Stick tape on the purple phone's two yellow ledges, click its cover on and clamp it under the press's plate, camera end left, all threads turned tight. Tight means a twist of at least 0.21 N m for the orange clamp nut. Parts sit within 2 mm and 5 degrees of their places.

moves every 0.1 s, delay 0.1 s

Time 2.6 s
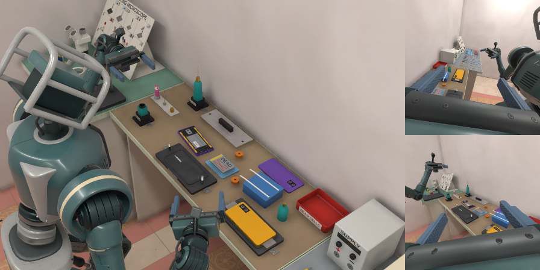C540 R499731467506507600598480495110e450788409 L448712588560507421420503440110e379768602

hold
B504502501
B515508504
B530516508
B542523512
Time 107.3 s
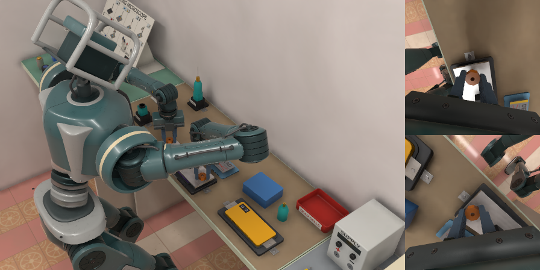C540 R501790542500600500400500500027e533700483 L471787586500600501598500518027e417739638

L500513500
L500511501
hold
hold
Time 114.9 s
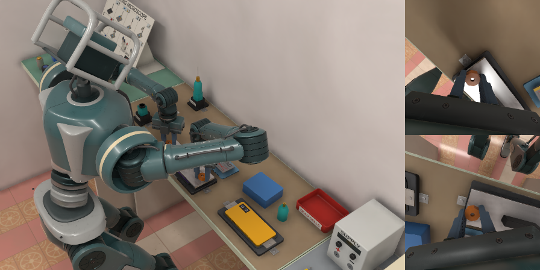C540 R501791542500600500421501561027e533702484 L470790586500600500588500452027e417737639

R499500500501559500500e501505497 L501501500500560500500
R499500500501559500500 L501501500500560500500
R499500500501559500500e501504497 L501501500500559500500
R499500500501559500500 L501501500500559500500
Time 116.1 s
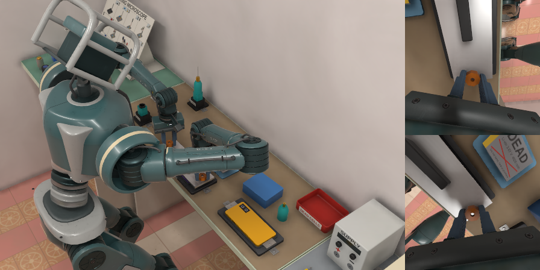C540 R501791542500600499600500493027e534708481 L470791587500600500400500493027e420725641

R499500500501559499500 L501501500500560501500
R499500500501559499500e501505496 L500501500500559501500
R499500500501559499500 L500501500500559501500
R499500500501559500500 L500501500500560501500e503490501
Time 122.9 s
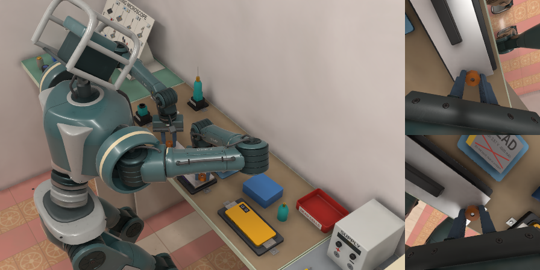C540 R501791542499600499596500470027e534709480 L470791587500600500402500518027e420724641

R499500500501559499500 L500500500500558501500
R499500500501559499500 L500500500500559501500
R499500500501558499500e500505498 L500500500500559501500
R500500500501558500500 L500500500500558501500
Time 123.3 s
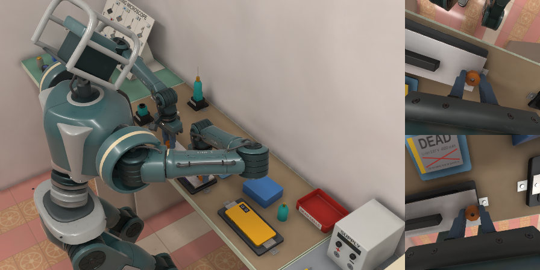C540 R501791542500600500541500409027e534712479 L471791586501600500449500586027e421720641

R500500500500559500500 L500500500500558501500
R500500500501559500500e500506497 L500500500500558501500
R499500500501558500500 L500500500500558501500
R499500500501554500500 L500500500501553501500
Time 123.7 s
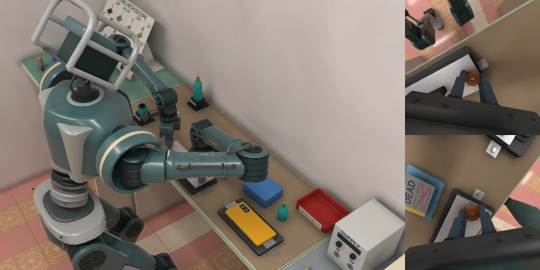C540 R501791542500600500458500409027e534714479 L471791586500600500531500595027e422718641

R499500500501535500500 L500500500501534500500
L500500500500513500500
hold
hold
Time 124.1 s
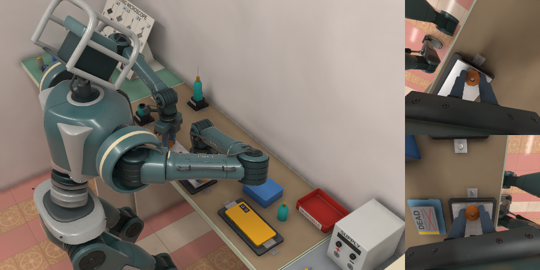C540 R501791542500600499432499426027e534716478 L471791586500600500558500582027e422717641

R500500499501500500511 L500500500500500500511
hold
hold
hold
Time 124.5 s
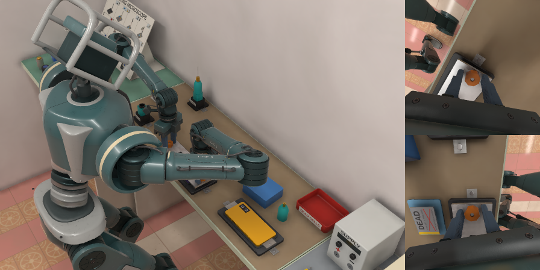C540 R501791542500600500432500426038e534716477 L471791586500600500558500582038e422717641

R500500501500495499500 L500500501500496500500
R500500501500476499500e500492505 L500500500500476500500
R500500500499455500500 L500500500500455500500e500501500
R500500500499444500500 L500500500500444500500
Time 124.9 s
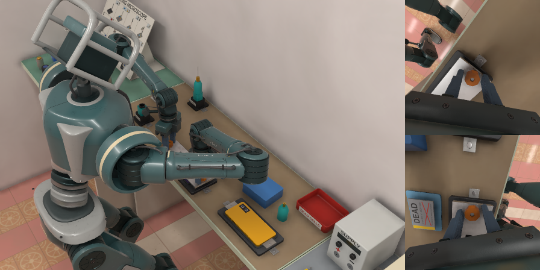C540 R501791542500600500460500408038e534714479 L471791587500600500528500596038e422717641

R500500500500441500500 L500500500500442500500
R499500500500441500500 L500500500500442500500
R500500500499442500500e500491503 L500500500500441500500
R500499500499442500500 L500500500500441500500
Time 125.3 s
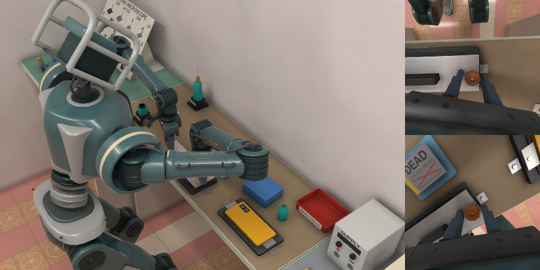C540 R501791542500600500544500410038e534712480 L471791586500600500446500584038e421720641

R500499500500442500500 L500500500500442500500
R500501500500442500500 L500501500500442500500
R501500500500441500500e499493503 L500500500500442500500
R500500500499441500500 L500500500501441500500
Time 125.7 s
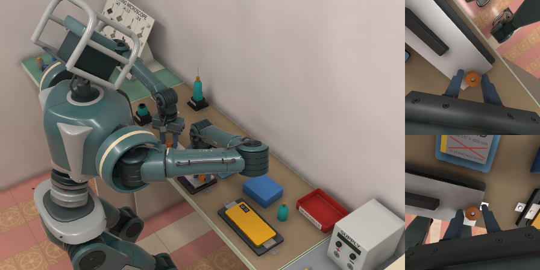C540 R501791542500600500597500474038e534709480 L471791587500600500401500514038e420724641

R500500500499442500500 L500500500500441500500
R500500500500442500500 L501500500500442499500e498506499
R500500500500441500500 L500500500500442500500
R500500500500441500500e499493503 L500500499500442500500
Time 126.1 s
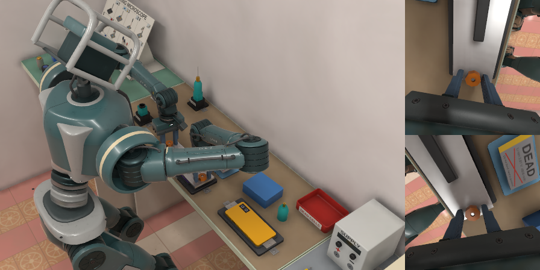C540 R501791542500600500583500556038e534707481 L471791587500600500424500435038e419727641

R500500500499442500500 L500500500500441500500
R500499500499442500500 L500500500500441500500
R500500500500441500500 L500500500501442500500
R500500500500441500500e499494503 L500500500501442500500e499508498
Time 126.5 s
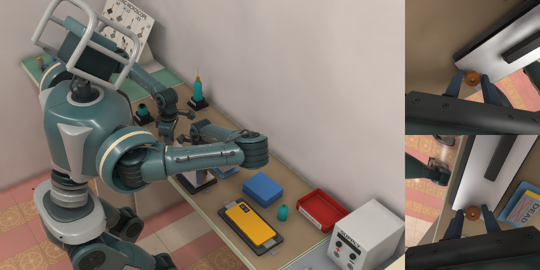C540 R501791542500600500512500599038e534705482 L471791587500600500500500400038e418732640

R500500500499442500500 L500500500500441500500
R500500500499442500500 L500500500500441499500
R500500500500445500500 L500501500500445500500
R500500500500465500500 L500500500500466500500
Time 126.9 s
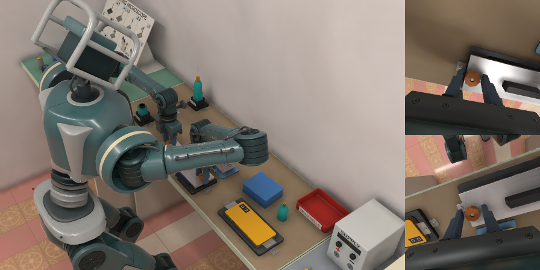C540 R501791542500600500434500575038e534703483 L471791586500600500575500433038e417736639

R500500500500487500462 L500500500500487500462
hold
hold
hold
